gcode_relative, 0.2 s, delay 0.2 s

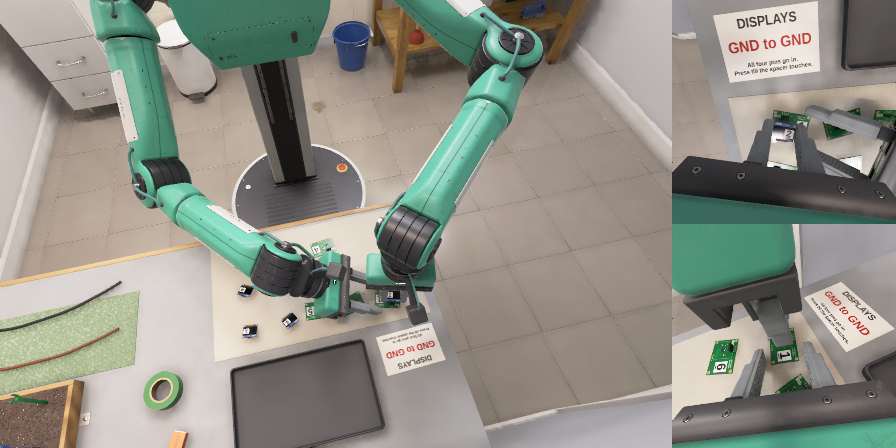R 704 114 18, 21 79 -57, 96 -26 0, 45. L 716 148 34, 5 -3 -100, -26 -96 1, 26. Base. Camera 931 21 702, -51 7 -86, 21 98 -5

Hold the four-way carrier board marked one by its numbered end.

T2 G91 G1 X0.0 Y0.0 Z0.0 A0.0 B0.0 C0.0 S19.5
